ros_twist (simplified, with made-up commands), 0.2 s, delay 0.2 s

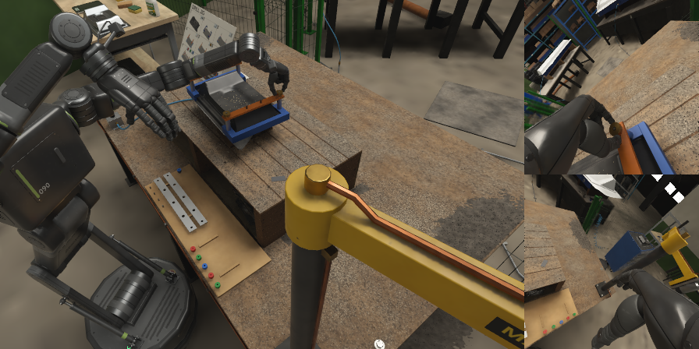R 431 71 638, 0 0 -100, 100 0 0, 96, tips 15 -12 123, 21 106 124, 4 106 125, -13 107 122, -28 104 102. L 545 633 396, -1 0 -100, -58 -81 0, 11, tips 15 -29 124, 15 -67 126, 6 -44 68, -10 -41 61, -21 -40 55. Base. Camera 885 -399 1090, -27 63 -73, 94 33 -5

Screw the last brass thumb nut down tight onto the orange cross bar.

right_twist: {linear: {x: 0.000, y: 0.000, z: 0.000}, angular: {x: 0.00, y: 0.00, z: 0.00}}
right_gripper: {position: 0.096}
right_thumb: {thumb_x: 0.000, thumb_y: 0.000, thumb_z: 0.000}
right_index: {index_x: 0.000, index_y: 0.000, index_z: 0.000}
right_middle: {middle_x: 0.000, middle_y: 0.000, middle_z: 0.000}
right_ring: {ring_x: 0.000, ring_y: 0.000, ring_z: 0.000}
right_little: {little_x: 0.000, little_y: 0.000, little_z: 0.000}
left_twist: {linear: {x: 0.000, y: 0.000, z: 0.000}, angular: {x: 0.00, y: 0.00, z: 0.00}}
left_gripper: {position: 0.018}
left_thumb: {thumb_x: 0.011, thumb_y: -0.004, thumb_z: 0.000}
left_index: {index_x: -0.005, index_y: 0.004, index_z: 0.000}
left_middle: {middle_x: 0.000, middle_y: 0.000, middle_z: 0.009}
left_ring: {ring_x: 0.000, ring_y: 0.001, ring_z: 0.009}
left_little: {little_x: -0.001, little_y: 0.000, little_z: 0.011}
cmd_vel: {linear: {x: 0.000, y: 0.000}, angular: {z: 0.00}}
